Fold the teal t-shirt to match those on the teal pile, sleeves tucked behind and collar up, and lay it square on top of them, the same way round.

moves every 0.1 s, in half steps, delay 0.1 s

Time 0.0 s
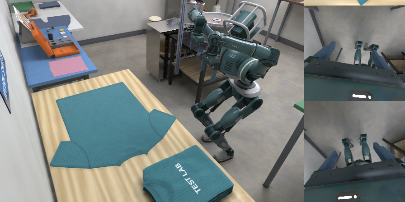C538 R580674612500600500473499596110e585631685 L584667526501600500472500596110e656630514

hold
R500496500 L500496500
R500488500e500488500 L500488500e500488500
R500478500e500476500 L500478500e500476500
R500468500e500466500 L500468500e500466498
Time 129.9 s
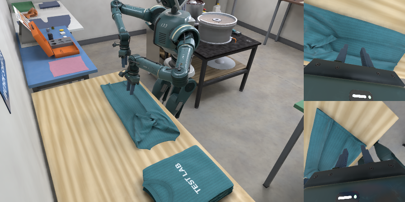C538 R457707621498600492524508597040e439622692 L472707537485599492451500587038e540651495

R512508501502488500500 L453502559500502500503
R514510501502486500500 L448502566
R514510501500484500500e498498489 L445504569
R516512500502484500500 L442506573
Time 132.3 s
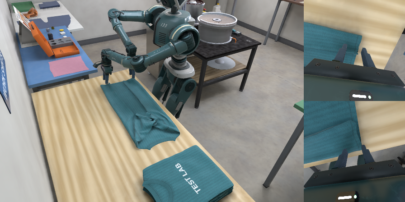C538 R470728620500600500456500590043e436633673 L423728597488599494456500590044e486664552

hold
R500502500 L500502500
R500514500 L499514498
R500526500 L497526495
R502532499 L496532493
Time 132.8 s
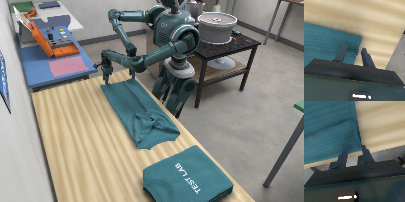C538 R470730620500600500456500590043e436634673 L423730596488599494456500590044e486665552

R502530499 L495530495
R502526499 L497528495
R502524500 L497524495
R500520500 L497520493e500502502
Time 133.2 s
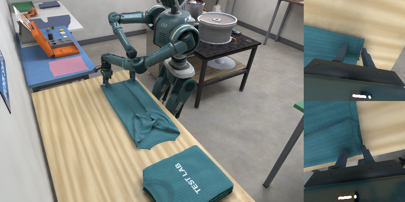C538 R470736619500600500456500590043e436638671 L422737595488599494456500590044e487668554

R500516500 L497516495
R502512500e500518508 L499510498500500500497
R500508500e501522515 L498506500500500500509
Re502518511 L498506500500500500490
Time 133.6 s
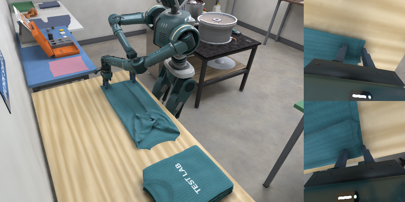C538 R470739619500600500456500590043e436642671 L422739594487599494456500590042e487668554

hold
L500504498500500500504
hold
hold
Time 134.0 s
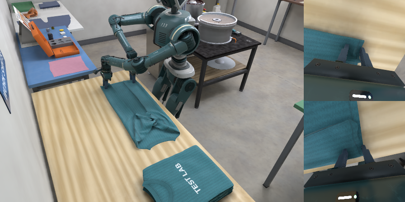C538 R470739619500600500456500590043e437643673 L422739594487599494456500590038e487668555

hold
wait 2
R500506498500500498496 L500506498497498497495
R503506497500500498490 L503506495493498496490
R503506497 L503506495493500496500
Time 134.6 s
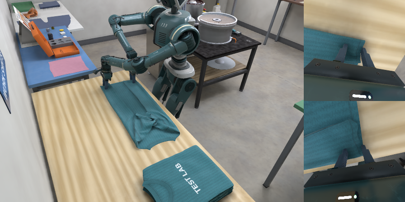C538 R470739619500600500456500590039e437643673 L421739594488599493456501590038e487668555

R501506496500500500495 L504506493497500497495
R503506497 L504508491
R503506497502500500494 L504508491498500500494
R503506495
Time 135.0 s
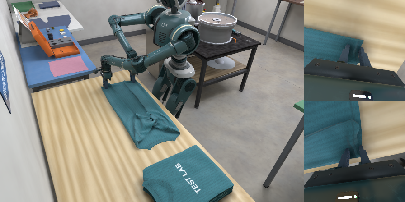C538 R471739618500600500456500590029e437644672 L422739594489599491456504590029e487668556

R501506496500500500495 L504508493500500500495
R503506495 L504508491502500500500
R503506497500500500493 L504508493504500501494
R503506495 L504508493
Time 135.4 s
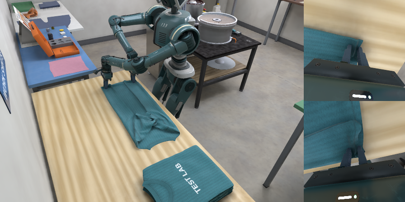C538 R471739617500600500456500590019e437644671 L423739592488599491456503590019e487668554

R501506494500500498493 L504508493502500499493
R504506493500500498493 L504508491500498498493
R504506493 L504508491500498500495
R503506495 L504508491500500500495
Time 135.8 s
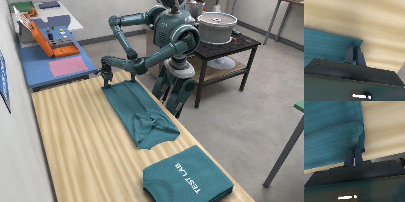C538 R472739616500600500455500590006e437644669 L423739591488599493456501590009e488668552

hold
L501508496
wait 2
L501506496
R500498498 L501500496
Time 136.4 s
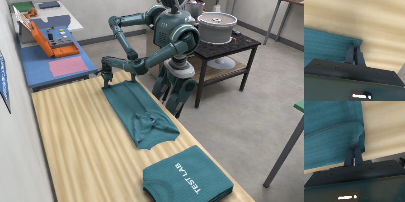C538 R472739616500600500455500590006e437644669 L423739591488599493456501590007e488668551

R503490497 L501492494
R503482495500500500490 L503484495
R503476495 L503476495
R503474495 L504472493
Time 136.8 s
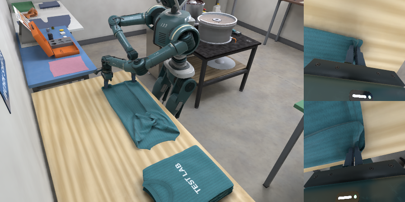C538 R473736615500600500455500590004e437643669 L424737590488599493456501590007e488668549

R502474492 L504472493502500500500
R504476491 L504476493
R504478491 L504478491
R504482493 L504482491
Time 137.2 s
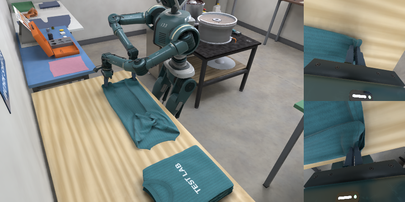C538 R473731613500600500455500589004e437640668 L425731588488599493456501590007e489666545

R503486495 L502486492
R503492497 L501492494
hold
hold
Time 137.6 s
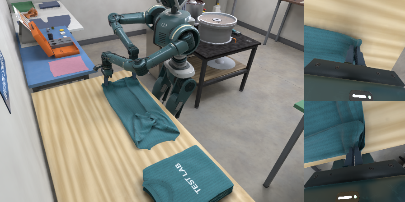C538 R474728612500600500455500590004e437638667 L425728587488599493456501590007e489665543

hold
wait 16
R501492494 L503492497502500500500
R505484489502500500500 L504484491503500503500e503490478
R508478485 L506478485503500503500
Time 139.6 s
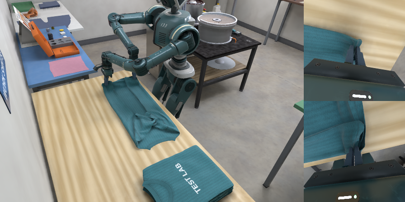C538 R474727611500600500455500590004e437638667 L426727586488599494456500590007e489665542

R510474484503502503500 L508476481504500501500
R512472482503502503500 L510470482504500501500
R513470478506500501500 L511468480504500501500
R511468478506500501500 L509468479505500503500
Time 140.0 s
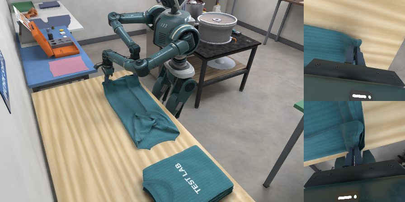C538 R476721608498600503456497590004e437635662 L428721583486599497456497590007e491662536

R511468478503500503500 L509470479
R510472482503500503500 L510470482504500501500
R510474484504500501500e508476473 L508472483504500501500
R509478486504500501500e507480477 L508478485504500501500
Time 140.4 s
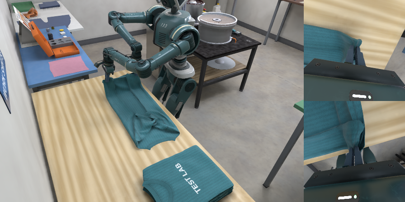C538 R479715603497600506456493590004e439632656 L430715579485599500456493590007e494660530

R507482487 L507482489
R504490493502500500500 L504490493
hold
R500500500
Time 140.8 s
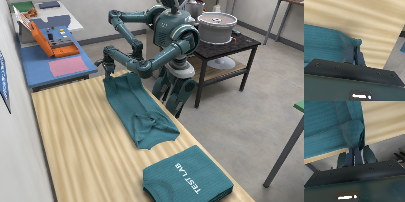C538 R480712601496600508456491589004e440629652 L431712576484599502456492590007e496659526

hold
L500500500
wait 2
B500502500
B500505500
B499508500
B498512500
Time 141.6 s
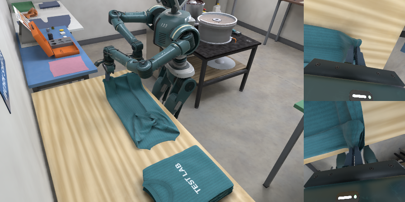C538 R480712600496600508456491589004e440629651 L431712576484599501456492590007e496659526

B498515500
L500500500501500502500 B498518499
B498522499
B498525499
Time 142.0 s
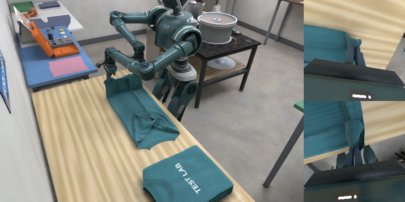C538 R483712595496600508456491589004e443629646 L434712570484599502456491590007e499659520

B497527500
B497529500
B497531499
B496534499
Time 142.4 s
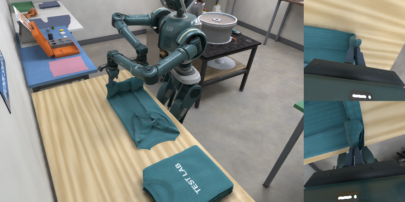C538 R488712585496600508456491589004e449629636 L439712560483599502457491590007e504659510

L500500498 B496535499
B496537500
B496537499
B496538499
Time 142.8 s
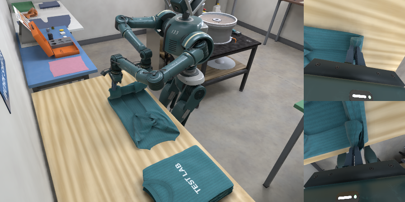C538 R496712571496600508456491590004e456629622 L446712547483599502457491590007e511659496

B496539499
B496539500
B496539499
B496538499
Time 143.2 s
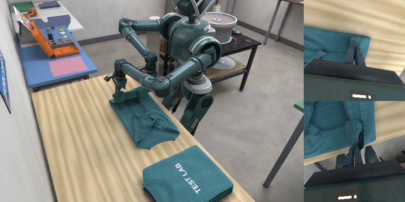C538 R503712556496600508457491590004e464629608 L454712532483599502457491590007e519659481

B496538499
B496537499
B496535499
B496534500
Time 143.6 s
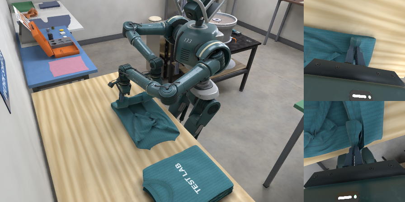C538 R511712541496600508457491590004e471629593 L461712517483599502457491590007e526659467

B497532500
B497530499
B497528499
B497525499
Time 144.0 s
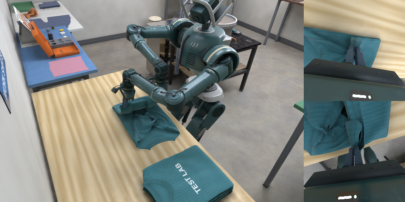C538 R517712529496600508457491590004e478629581 L467712505483599502457491590007e532659454

B498521500
B498519500
B498516500
B499513500
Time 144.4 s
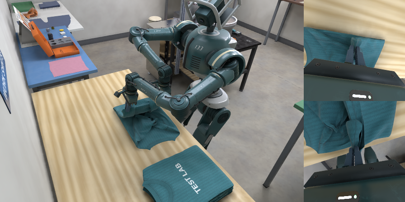C538 R521712520496600508457491590004e482629572 L472712496483599502458491590007e536659445

B499509500
B500505500
hold
hold
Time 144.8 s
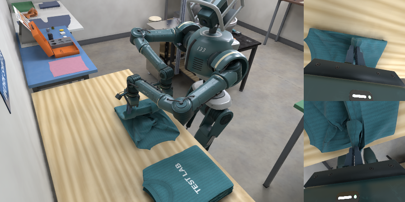C538 R523712517496600508457491590004e484629568 L474712493483599502458491590007e538659442

hold
hold
hold
R503504495 L503504495
R507510487502500500500 L507510487502500500500
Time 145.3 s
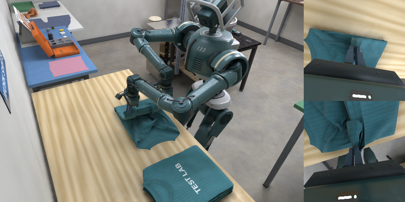C538 R523712517496600508457491590004e484629568 L474712493483599502458491590007e538659442

R510514482504500501500 L508514481504500501500
R509516479503500503500 L509514479504500501500
R509516478503500503500 L509514478504500501500
R512518476504500501500 L512518476504500501500
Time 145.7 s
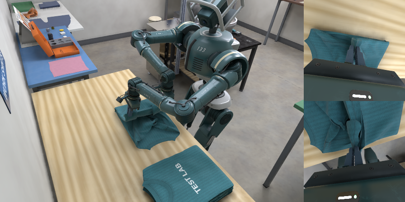C538 R525714513495599510457489590004e486631563 L475714489483598504457489590007e541661438

R514520475504500501500 L513520472506500501500
R515522473503500503500 L513520472506500501500
R515522471503500503500 L515520471506500501500
R516522469503498503500 L515520471506498501500
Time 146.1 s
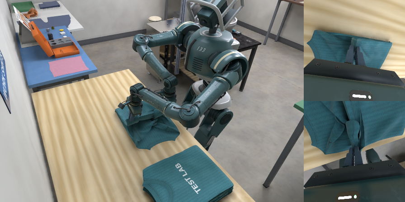C538 R528719508494599513457486589004e489634555 L478718484482598508458485589007e547663433

R515522471505498503500 L515522471
R515524471 L515524471504500501500
R515524471504500501500 L513522470506500501500
R515522471504500501500 L513520470506500501500
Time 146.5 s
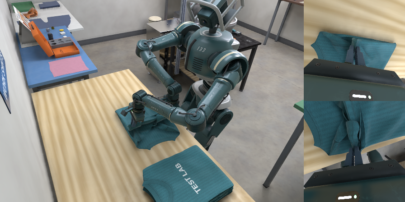C538 R531724501492598516457482588004e494639547 L481723477481598511457482589007e553665429

R515520473505500503500 L513518472506500501500
R512518474e524528475 L514518475
R511518478503500503500e521532482 L512516476504500501500
R511516480e520534484 L509516479
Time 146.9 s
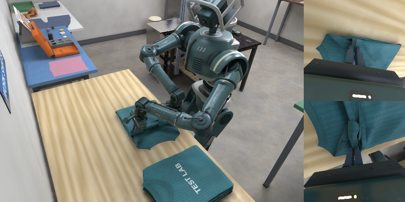C538 R534728495490598520457478588004e500644540 L485727471481597515457478588007e559667425

R510512482502500500500e517528488 L508514481504500501500
R508510485502500500500e514522491 L508510485
R504508493e510512492 L504506491
Re502506499
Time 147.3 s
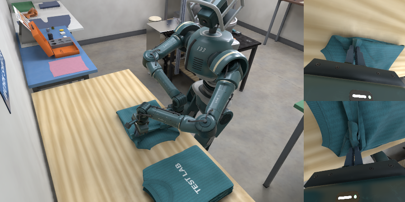C538 R536731491490597521457476587004e503650538 L486730467480596517457476587007e563667423

hold
hold
L500500500
hold
R502500499 L500502498
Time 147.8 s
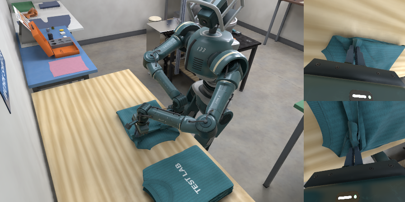C538 R536732491489597521457476587004e504651538 L487730467480596517457476587007e563668423

R505502497496500499500e499514506 L503502495498498500500
R507504496495500497500e495522513 L504502493497498497500
R507506497495500497500e495520513 L504504493497500497500
R507506497495500497500e496512509 L504502493
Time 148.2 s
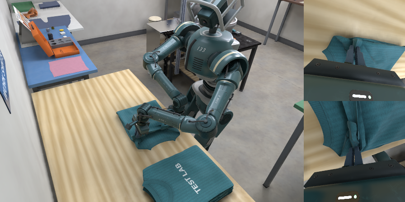C538 R537732490491598519457479588004e503653539 L487731466481597515456478587007e563667423

R507504496495500497512e497506505 L504502493498500500509
R505502495494500499500e497504505 L503502495
R503500497496500499519 L503500497500500500515
R503500495497500497500 L503500495
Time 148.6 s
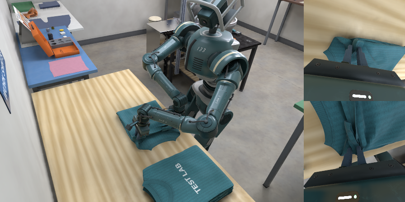C538 R539733490492599515456484588020e503655540 L488731464481597514457479588020e564667423

R504500493497500497503 L504500493
R507500489495500497500 L507500487496500499500
R508498485493500496500 L508500483495500497500
R508498481492500498500 L511498480495500497500e502486492
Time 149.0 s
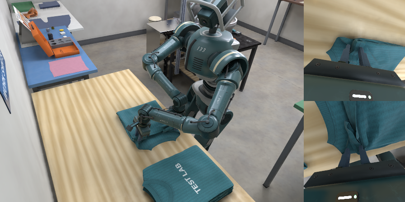C538 R540733488495599511456488589027e502655541 L489731462482598513457481588026e565667422

R511496480493500496503 L511496478493500496504
R513494478491500496500 L512494476491500496500
R511492478489500495500 L513492478491500496503
R511488478489500495500 L511488480491500496500
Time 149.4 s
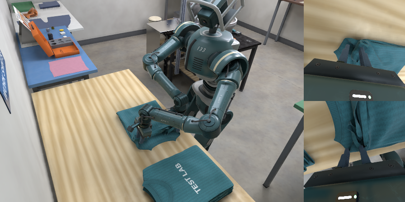C538 R542732483497600505456494589030e503656540 L492730458485599507456487589033e565664420

R510484482489500493505 L511484480489500495500
R508480483487500493500 L508482481489500495500
R505478487487500495500 L509480486489500493505
R506476491489500495500 L507478489489500493500
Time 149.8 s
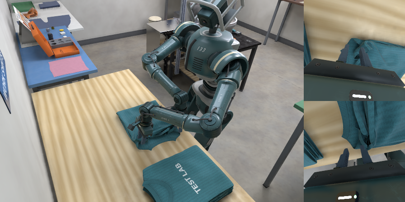C538 R544728479502600496456505589035e502655541 L494727454488599500456495590037e566662419

R506476493489500495503 L506476493491500496500
R503474495489500495500 L505476495491500496500
R503476497491500496500 L503474497491500496500
R500478500493500496500 L500476500493500496500
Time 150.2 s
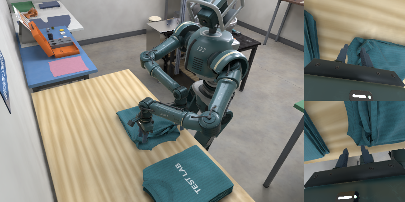C538 R545723478505599488456513589038e499653544 L495721452492599492456503590038e564659419

R500482502495500497500 L500482502495500497503
R500488500 L500490502
hold
hold
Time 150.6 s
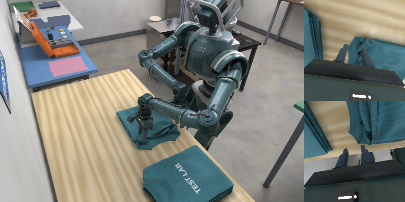C538 R545719478507599484456517588038e497652546 L495718452494599489456507590041e562658419

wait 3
B501498500
B502493500
B504485500
B506477500
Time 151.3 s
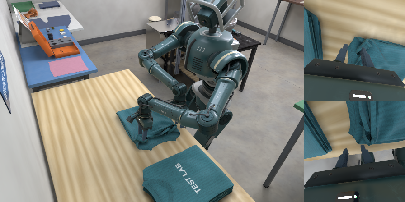C538 R545719479507599485456517588038e496652547 L494718453494599489456507590041e561658420

B508472500
B509469500
B509468500
B508469500
